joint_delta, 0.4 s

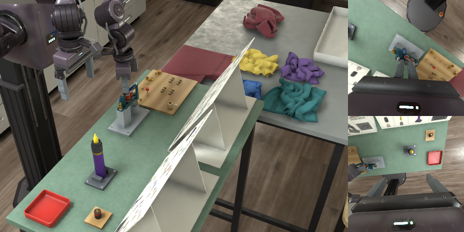R joints 164 36 -146 100 -84 51 128, 442 -289 328, 0 0 -100, 0 -100 0, 110. L joints 122 3 -110 93 -70 31 28, 437 -44 156, -1 1 -100, -47 88 1, 10. Torso joints 751. Base. Camera 1134 -1083 1047, -34 69 -63, 90 44 0

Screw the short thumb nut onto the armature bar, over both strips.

R500500500500500500500500 L541481452505560534195497 B500500500
